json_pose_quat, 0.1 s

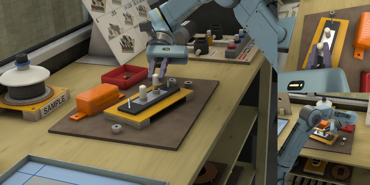R 535 -152 944, -15 84 -52, 98 18 1, 15. Camera 97 807 1331, 42 -83 -38, -90 -43 -6
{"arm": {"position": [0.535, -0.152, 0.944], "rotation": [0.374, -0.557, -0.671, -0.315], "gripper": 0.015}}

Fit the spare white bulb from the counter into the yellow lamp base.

{"arm": {"position": [0.535, -0.152, 0.939], "rotation": [0.374, -0.558, -0.668, -0.320], "gripper": 0.000}}
